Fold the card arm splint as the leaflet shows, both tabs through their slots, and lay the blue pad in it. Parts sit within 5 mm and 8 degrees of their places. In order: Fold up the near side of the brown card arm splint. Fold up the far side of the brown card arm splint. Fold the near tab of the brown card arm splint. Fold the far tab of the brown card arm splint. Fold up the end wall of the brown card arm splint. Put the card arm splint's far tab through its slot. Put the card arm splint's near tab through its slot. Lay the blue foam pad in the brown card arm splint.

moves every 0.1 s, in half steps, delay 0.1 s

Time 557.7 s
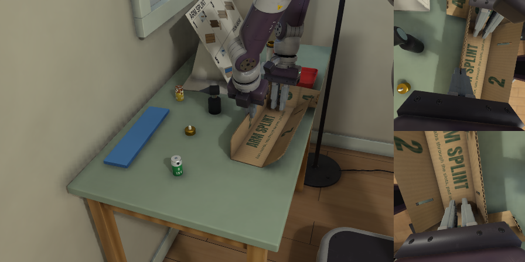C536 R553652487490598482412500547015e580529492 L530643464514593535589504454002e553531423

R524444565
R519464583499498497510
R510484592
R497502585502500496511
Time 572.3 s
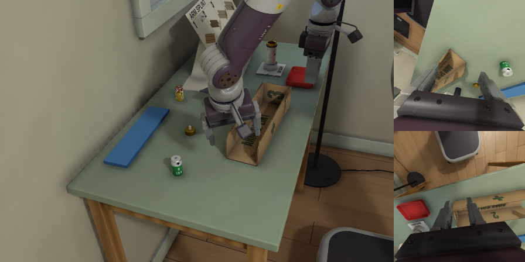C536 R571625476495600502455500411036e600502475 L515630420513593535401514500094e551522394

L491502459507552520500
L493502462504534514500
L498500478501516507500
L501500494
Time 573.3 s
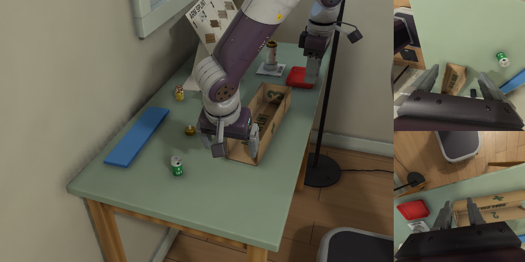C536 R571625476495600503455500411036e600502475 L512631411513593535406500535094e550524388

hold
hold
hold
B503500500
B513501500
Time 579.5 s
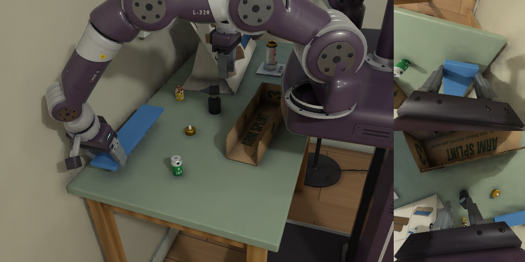C536 R514624490495600503455500411036e542502489 L439641425512593535406499534069e482540402

L529426493
L532436492
L522460493
L508484498
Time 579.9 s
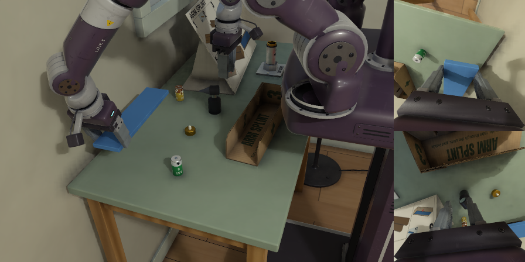C536 R514624490495600503455500411036e542502489 L444629423512593535406499534069e487529401

L502494501
hold
hold
L504498500
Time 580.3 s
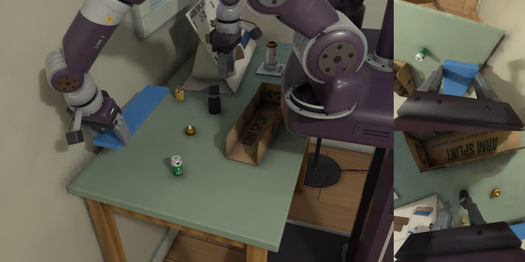C536 R514625490495600503455500411036e542502489 L444628423513593535406500534069e488528401

hold
B493499500
B480498500
B467497500
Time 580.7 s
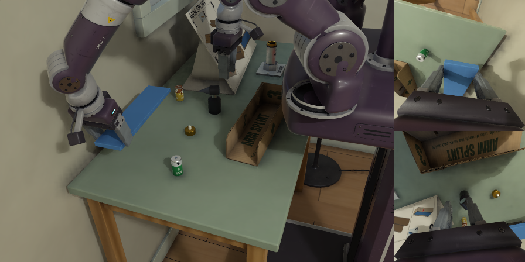C536 R516625490496600502455500411036e546502488 L447629422514593535406501534069e492528400

B457496500
B448496500
B442495500
B441495500
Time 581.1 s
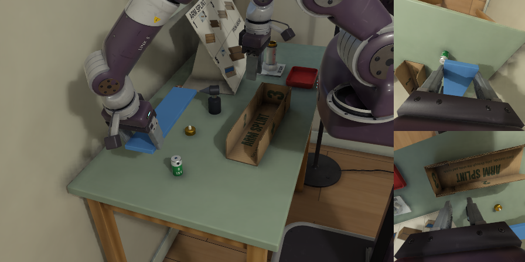C536 R536624484495600503455500411036e561502483 L467628416513593535406500534069e507527396

B442495500
B447495500
B455496501
B465497501
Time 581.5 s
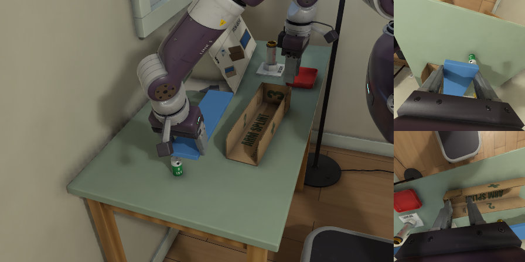C536 R560624477495600503455500411036e585502477 L491628410513593535406500534069e531528389

B477498500
hold
hold
hold
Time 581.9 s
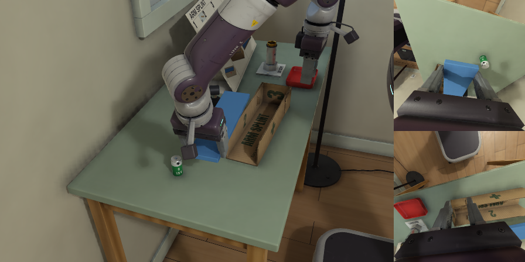C536 R568624475495600503455500411036e596502474 L499628407512593535406500534069e542528386

hold
hold
hold
R504498500
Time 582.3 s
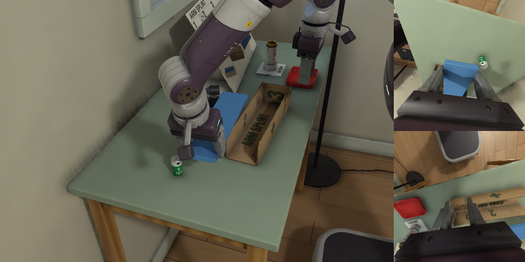C536 R567624475495600503455500411036e595502474 L498628407513593535406500534069e542528386

hold
hold
hold
R486522513497500496500 L521480500496504503500
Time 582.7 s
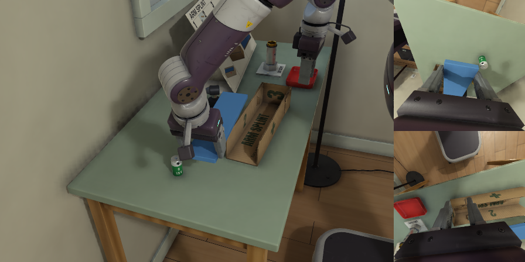C536 R567624475495600503455500411036e595502474 L498628407513593535406500534069e542528386

R469546529497498494500 L537464499494508503500
R463554535495498493500 L540460501491510504500
R465550531495498493500 L540462501490510501500
R475536521 L540462501490510501500
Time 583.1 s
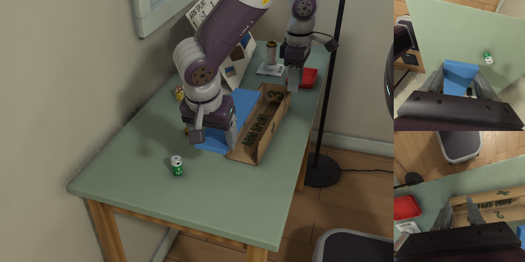C536 R559636482502600499456500410036e583513480 L505621407512595529408499540069e549518388

R488522509 L538464500492510502500
R496514503 L527476501
R502510501 L511490501
R502508501
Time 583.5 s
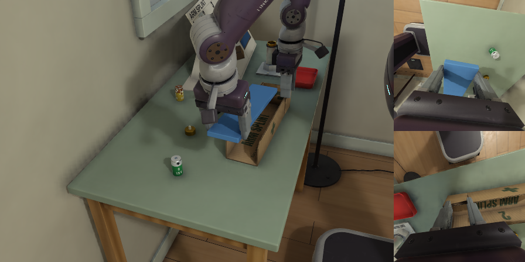C536 R558639483501600499457500410036e580516481 L511616407512596525410500544069e554513389

hold
hold
hold
L502516505
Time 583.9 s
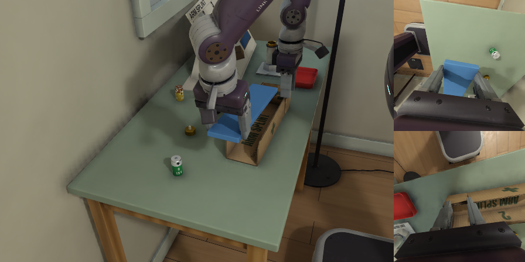C536 R558639483501600499457500410036e580516481 L511616407512596525410500544069e554513389

L502534508499500502500
L501540510499498502500
L501540510
L503540511
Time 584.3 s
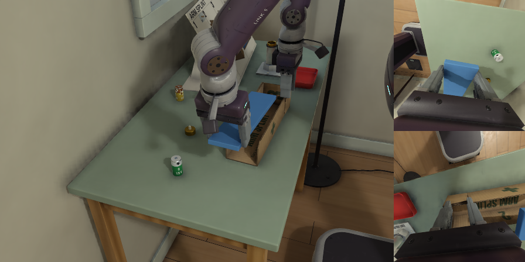C536 R558639483501600499457500410036e580516481 L511623409512596524410500543069e551516390

L508542515
L509546516
L510550519
L511554522
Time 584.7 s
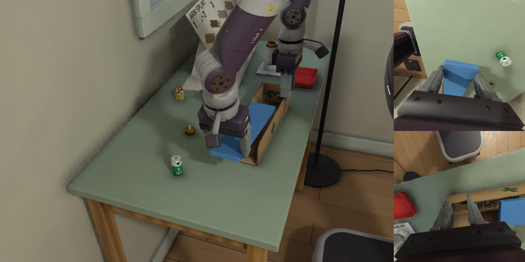C536 R558639483501600499457500410036e580516481 L512634412512596524410500543069e548522392

L511554522501500503500
L511554522504500500500
R503508499 L510552524508500498500
L512544525511500497500
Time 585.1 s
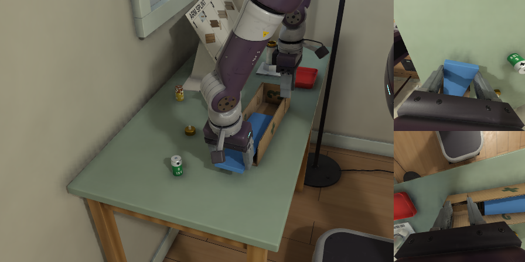C536 R558639483501600499457500410036e580516481 L514646417513596526410500544069e543531395

L514534525511500497500
L518522530508500498500
L516514534505498498500
L511506522
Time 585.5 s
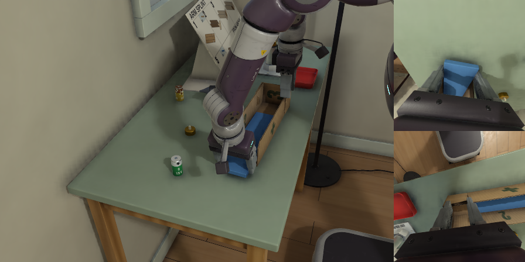C536 R558639483501600499457500410036e580516481 L518654424515593532410500543069e541539399

L505500507503500499500
L502498501
hold
hold
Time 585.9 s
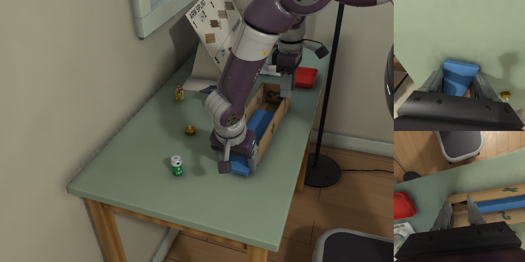C536 R558639483501600499457500410036e580516481 L518654425515593533410499543069e541539399

L500498500500500500514
L502498501500500500513
hold
hold
L490500476494500503500
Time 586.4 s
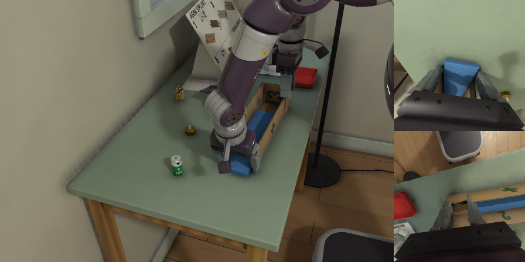C536 R558639483501600499457500410036e580516481 L518654425515593533410499543082e541539399

L469502436482502508500
L467502430474502511500
L482502458474500511500
L496502486479500509500
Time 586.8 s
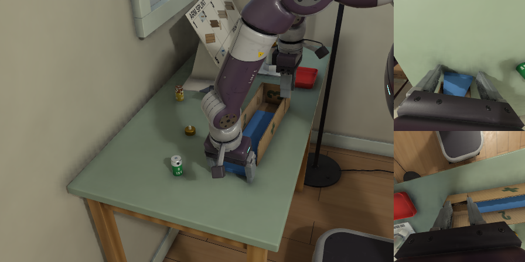C536 R558639483501600499457500410036e580516481 L513655415511597523410500544082e540538396

hold
hold
L500498500
L500498500500500500460
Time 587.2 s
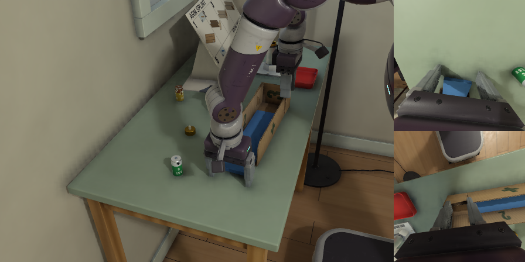C536 R557639483501600499457500410036e580516481 L512655413507599514410500544082e541537398

L502498501500500500460
L502500501500500500466
hold
L506498510
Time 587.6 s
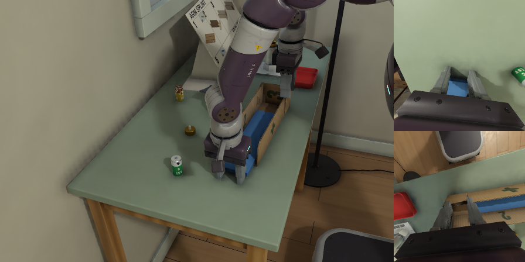C536 R557639483501600499457500410036e580516481 L512655413507599514410500544040e541537398

L514498525
L520498535
L520498538
L519498540
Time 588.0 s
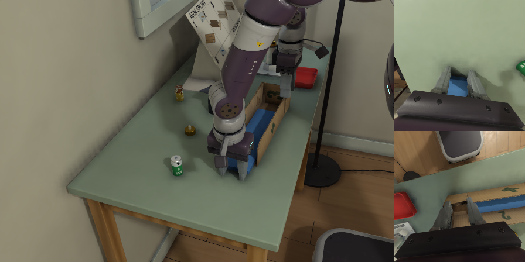C536 R557639483501600499457500410036e581516481 L515655418507599514410500544040e542536402

L521498541
L520498535500500500500
L515500526
L509500516
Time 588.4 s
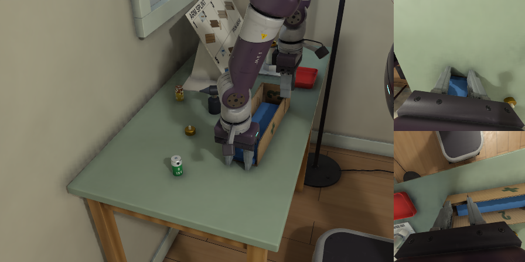C536 R557639483501600499457500410036e580516481 L519655426507599514410500544040e544536408

hold
hold
hold
hold
L494494490
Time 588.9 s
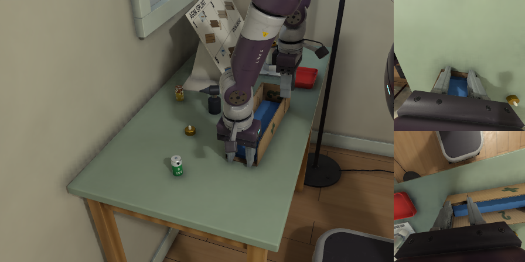C536 R557639483501600499457500410036e580516481 L520655428507599514410500544040e545536409

R504506500 L489484478
R504490500 L488464468508500498500
R506468501500500500503 L489442462515500492500
R516446500503500506500 L493430462516500491500
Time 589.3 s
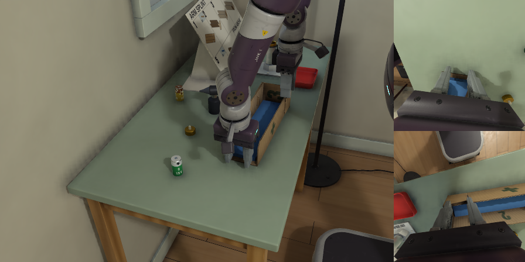C536 R558638483501600499457500410036e581515481 L518651424508598517410499544040e545533404

R530440498507500513527 L497428464516500491500
R547446498508500515500 L497426467518500492500
R556452501509500514528 L499426468516500491540
R559460500509500514500 L512430465510502494540
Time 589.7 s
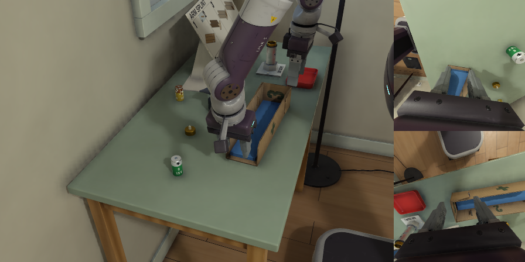C536 R564626483493600503457500410066e593504478 L516636416514595530410499544040e548524393

R557468499507500513500 L522438467504500497540
R539482499 L520462479499500497518
R518496501502500501500 L511484492
hold
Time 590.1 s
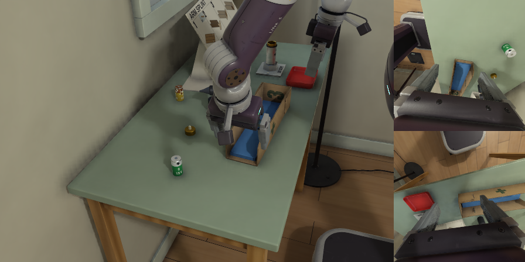C536 R575619482484598507457499410094e607497476 L519623409516593534410499544094e553516388

L499500502500500500500
L502500501
hold
hold
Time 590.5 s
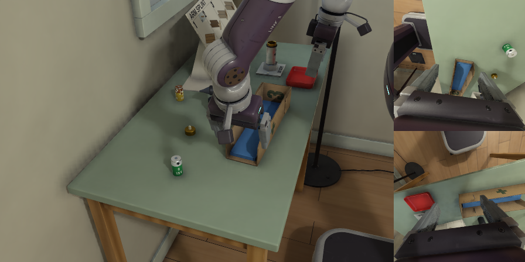C536 R575619482485599507457500410094e607497476 L519623410516593534410500544094e553516388

hold
R475518500497500496481 L504516527496500503460
R449536502495500493461 L506532556491500504460
R439546504496500491500 L506538565489500503460
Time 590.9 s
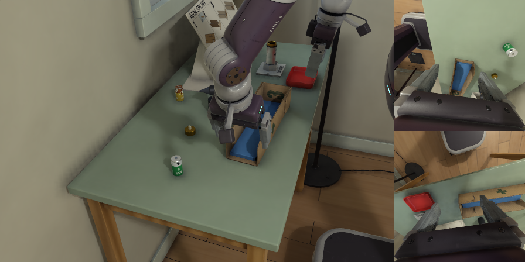C536 R571622482487599506457500410064e598500477 L519625413515594532410500544067e553517392

R442548503496500491481 L506538565491500504472
R454552500495500493500 L510536562492500507500
R467554498494500494500 L511534560493500505500
R480540499 L513536552495500504500
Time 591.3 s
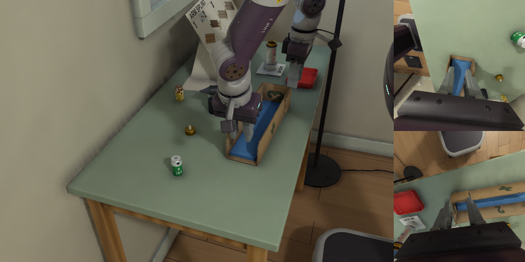C536 R560632483494600504457501410036e587509479 L520633426513596525410500544026e552521400

R493522501500500500500 L517540541
R500514500 L519538537
R503512499 L519538537
R503510499 L519540537
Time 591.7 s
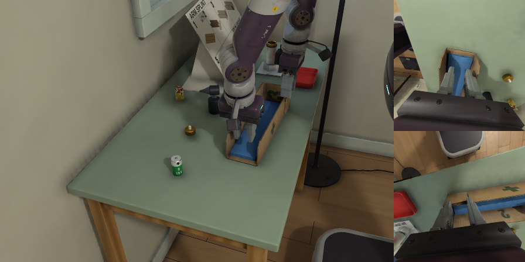C536 R558639483495600502456500410035e581515479 L523642436511597523410500545026e550527409

L518538535
L509532521
L503524506
L500516500
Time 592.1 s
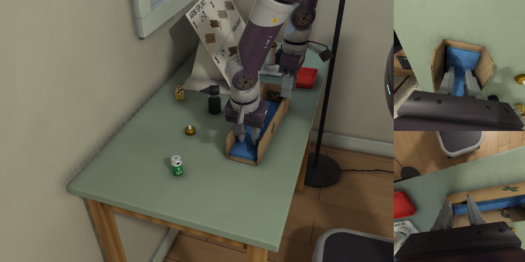C536 R558639483495600502456500410035e581515479 L527651443511597522410500545026e549534415

L500508500
L499504497
L500504496
L499504493
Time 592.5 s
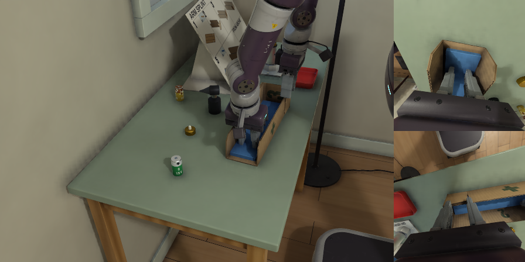C536 R558639483494600502456500410035e581515479 L527652443511597523410500544026e549535415

L500504491
L500504491500500500500
hold
L502494496
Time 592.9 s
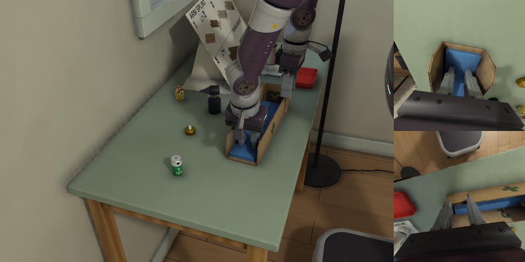C536 R558639483494600502456500410035e581515479 L527652442511597523410500544026e549535414

L502484496
L500484500
hold
hold
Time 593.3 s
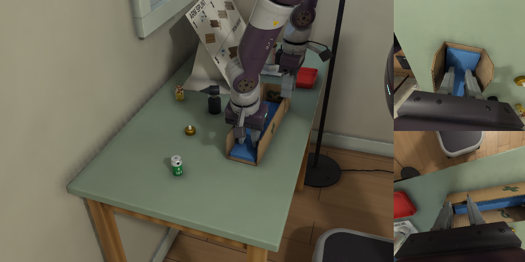C536 R558639483495600502456500410035e581515479 L527650442511597523410500544026e549533413

hold
R503490499 L491462475504500497500
R504470500500500500504 L478426447509500496500
R516448500503500504500 L472422430509500496500
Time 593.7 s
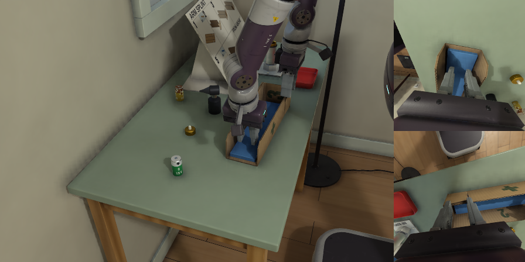C536 R558636483495600502457500410037e584512479 L524642436512596526410499544026e550527407

R533438497503500506529 L470436420509500496500
R547444498504500509500 L466446416510500494500
R555454500504500509528 L469450415507500495540
R559460500505500507500 L492450423504500497540
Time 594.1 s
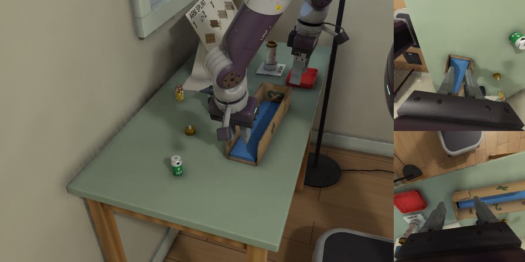C536 R565625483489599505457499410080e594503478 L517631421515593533410499544027e550522396

R559466500505500507500 L516450436501500498540
R541482499 L521466461498500499528
R519496499502500501500
L501500498
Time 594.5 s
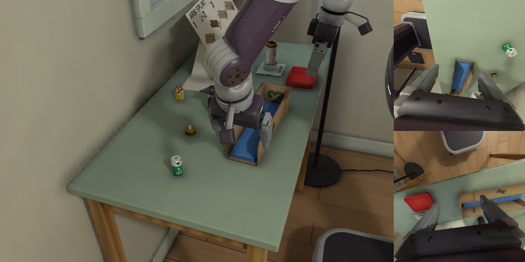C536 R575619482484599507457500410094e607497476 L519623409516593534410499544094e554516388

hold
R502500501
hold
hold
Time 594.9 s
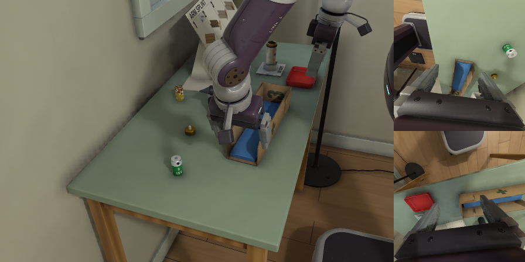C536 R575619482485599507457500410094e608497476 L519623409516593533410500544094e554516388

L502498501
hold
hold
hold
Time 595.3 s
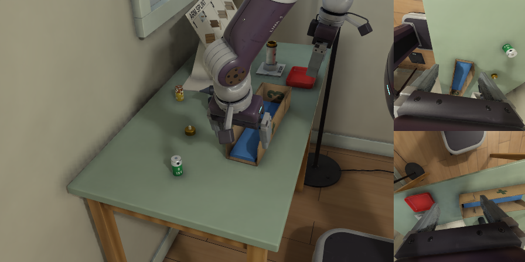C536 R575619482485599507457500410094e608497476 L519623410516593533410500544094e554516388

hold
hold
hold
hold
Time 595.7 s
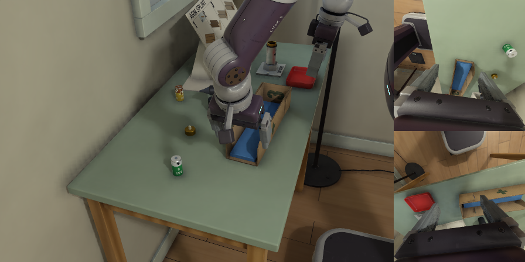C536 R575619482485599507457500410094e608497476 L519623409516593533410500544094e554516388

hold
hold
hold
hold
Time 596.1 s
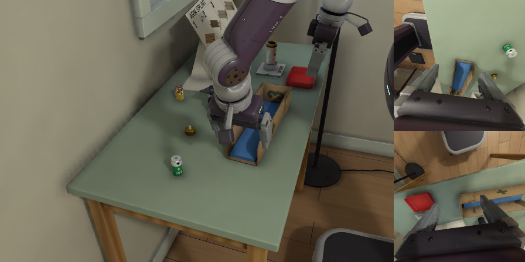C536 R575619482485599507457500410094e608497476 L519623410516593533410500544094e554516388

done
